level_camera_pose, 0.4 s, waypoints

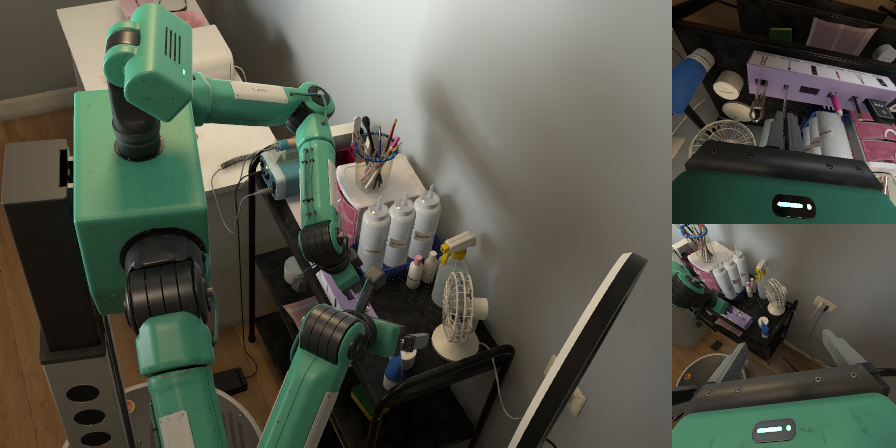R 168 1066 771, 49 67 55, 85 -25 -46, 110. L 148 1382 1114, 42 89 19, -41 -1 91, 4. Base. Camera 1527, 6 73 68, 100 -8 0
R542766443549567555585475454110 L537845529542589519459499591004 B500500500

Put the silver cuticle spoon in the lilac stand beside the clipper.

L537848529542589519459499591000
